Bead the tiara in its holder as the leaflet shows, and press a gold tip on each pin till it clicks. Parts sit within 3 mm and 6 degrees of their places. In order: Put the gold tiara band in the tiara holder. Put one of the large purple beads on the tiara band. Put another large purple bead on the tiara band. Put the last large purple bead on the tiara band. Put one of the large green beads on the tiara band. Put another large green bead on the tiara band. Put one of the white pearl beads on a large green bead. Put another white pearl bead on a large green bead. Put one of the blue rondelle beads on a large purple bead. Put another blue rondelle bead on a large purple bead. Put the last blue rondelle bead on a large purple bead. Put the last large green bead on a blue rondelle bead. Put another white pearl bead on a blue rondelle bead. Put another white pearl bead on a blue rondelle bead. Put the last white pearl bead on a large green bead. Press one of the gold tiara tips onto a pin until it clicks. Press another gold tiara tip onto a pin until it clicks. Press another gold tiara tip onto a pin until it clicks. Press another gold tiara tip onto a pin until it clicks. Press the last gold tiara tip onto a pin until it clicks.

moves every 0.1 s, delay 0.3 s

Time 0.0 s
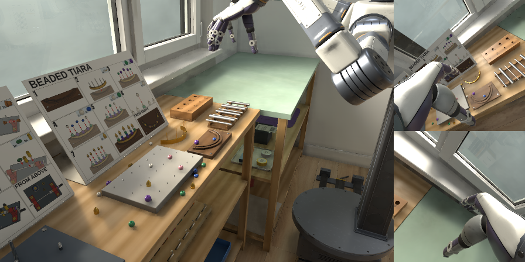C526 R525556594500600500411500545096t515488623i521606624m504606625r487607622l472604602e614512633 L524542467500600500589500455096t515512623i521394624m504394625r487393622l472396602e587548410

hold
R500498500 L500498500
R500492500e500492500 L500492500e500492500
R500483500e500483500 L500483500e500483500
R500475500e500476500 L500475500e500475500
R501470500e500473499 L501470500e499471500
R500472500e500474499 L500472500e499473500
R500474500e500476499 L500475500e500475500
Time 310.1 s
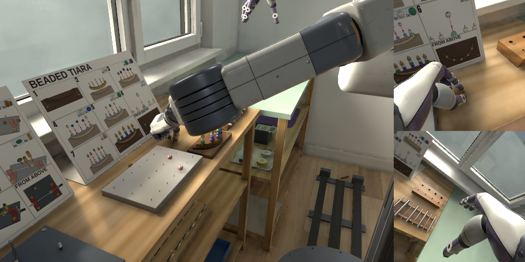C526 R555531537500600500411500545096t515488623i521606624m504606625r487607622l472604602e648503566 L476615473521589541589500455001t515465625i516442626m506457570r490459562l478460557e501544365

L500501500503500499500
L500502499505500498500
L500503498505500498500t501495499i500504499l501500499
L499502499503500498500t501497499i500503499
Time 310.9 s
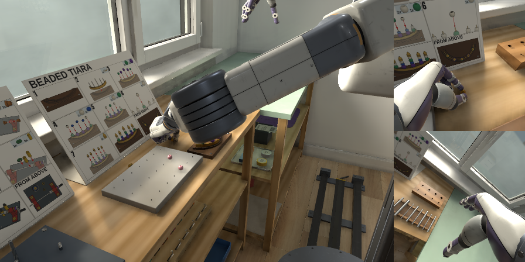C526 R555531537500600500411500545096t515488623i521606624m504606625r487607622l472604602e648503566 L476616473524585547589500455001t516466625i516442626m506457570r490459562l479460556e502545363

Lt500507499i500493499m500500502r500500502l500500501
Lt499507499i499496499l500500502
Lm500500502r500501503
Lt499503500m500500502r500500502
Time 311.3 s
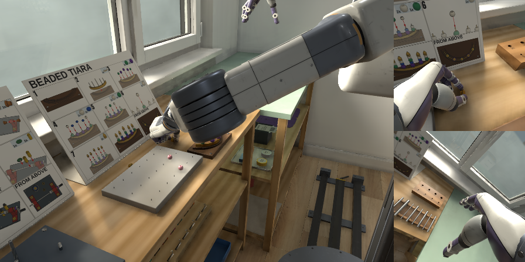C526 R555531537500600500411500545096t515488623i521606624m504606625r487607622l472604602e648503566 L476616473524585547589500455007t516469624i516438626m506457570r490459562l478460557e502545363

Lt500498500i500501500l501501501
Lt500496500i500502500m499500500r500500499l501501499
Lm500500498r500500498
Lt500497500l500500498
Lt500498500i500502499m500500498r500500498l500499498
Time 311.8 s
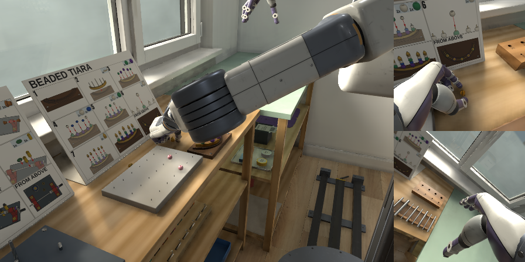C526 R555531537500600500411500545096t515488623i521606624m504606625r487607622l472604602e648503566 L476616473524585547589500455012t515474624i515436625m507457573r490459565l478460559e502545363

L501499500497500502500t500498500
L501497501492500504500m500500499
L501496503487500507500t499502501i499497501m500500502r500500502l500500502
L501497504485500508500
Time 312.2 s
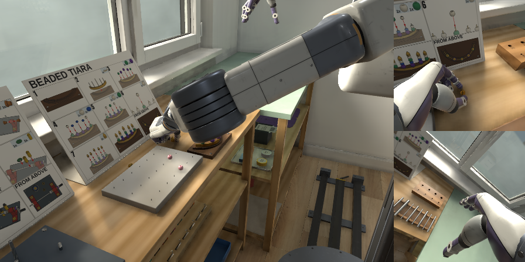C526 R555531537500600500411500545096t515488623i521606624m504606625r487607622l472604602e648503566 L476616473523586546589500455006t516469624i516439624m506457571r490460563l479460556e502545363

L502498504485501508500e492490521
L502499504485500507500i500499500m500500502r500500502l500500501
L501499504485500507500
L502500504485500508500t500499500
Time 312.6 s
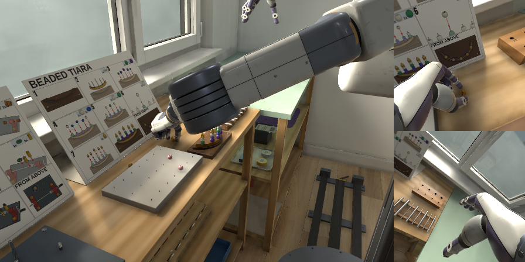C526 R555531537500600500411500545096t515488623i521606624m504606625r487607622l472604602e648503566 L477615473515594530589500455010t515471625i515436625m506457572r490460564l479460558e500543369

L501500503488500506500l500501501
L501500502493500504500
L500500500497500501500
hold
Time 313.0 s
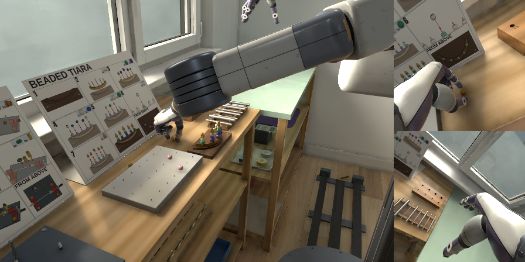C526 R555531537500600500411500545096t515488623i521606624m504606625r487607622l472604602e648503566 L477615474505599512589500455009t515471625i515436625m506457574r490460566l478460559e498540377

Ll501500500
hold
L500502500
L500503499
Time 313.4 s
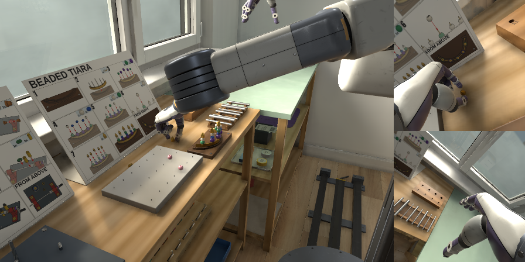C526 R555531537500600500411500545096t515488623i521606624m504606625r487607622l472604602e648503566 L477615474504599509589500455009t515470625i515436625m506457574r490460566l478461560e498540379

L500503499
hold
Lt500494499i500504500
hold
Lt500494500i501505500
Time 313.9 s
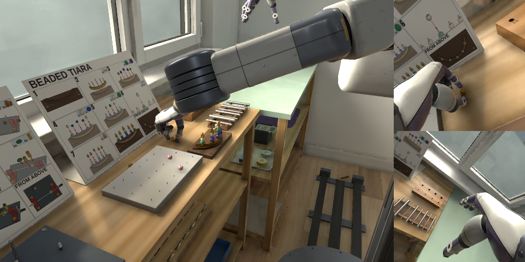C526 R555531537500600500411500545096t515488623i521606624m504606625r487607622l472604602e648503566 L477616474505599509589500455009t515470625i515436625m506457574r490460566l479461560e498540379

Lt500496500i501505500
Lt500497500i501505500
Lt500499499i500502499
Lt500497499i500504499m500500499r500500499l500500499
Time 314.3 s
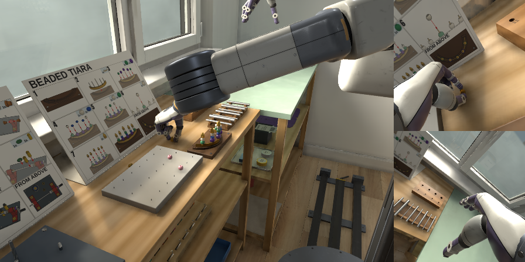C526 R555531537500600500411500545096t515488623i521606624m504606625r487607622l472604602e648503566 L477616474504599509589500455001t515465625i516439626m506457574r490460566l479461560e498540378

Lt500496499i500505499m500500498r500500498l500500498
Li500504499m500500497r500500497
Ll500499498
hold
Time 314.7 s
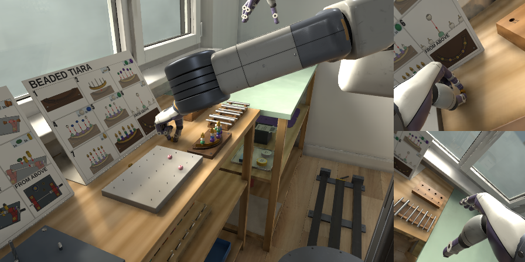C526 R555531537500600500411500545096t515488623i521606624m504606625r487607622l472604602e648503566 L477616474504599509589500455001t515464624i516440626m506457573r490460565l479461559e498540378

hold
L500499500
L500497500
L500494500
L499493500
L500495500
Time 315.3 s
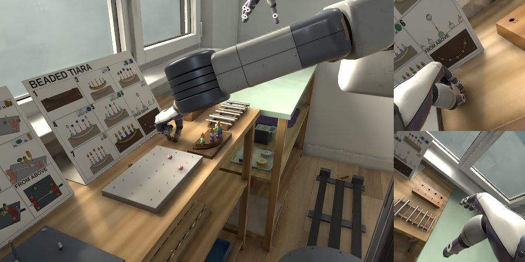C526 R555531537500600500411500545096t515488623i521606624m504606625r487607622l472604602e648503566 L477616474504599509589500455000t515464624i516440626m507457571r490460563l479460557e498540378

L500498500
hold
hold
L500493500
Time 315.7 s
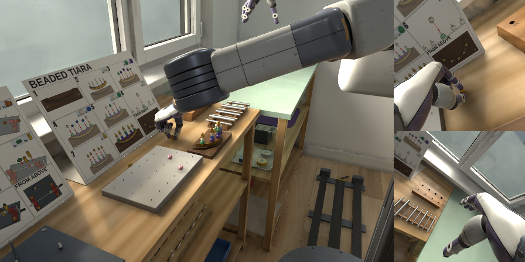C526 R555531537500600500411500545096t515488623i521606624m504606625r487607622l472604602e648503566 L477614473505599509589500455001t515464624i516441626m507457571r490460563l479460557e498539378

L502485500e497490498
L507478500e496486498
L515476499500501500500
L525477499500504500500
L534478498500508500500
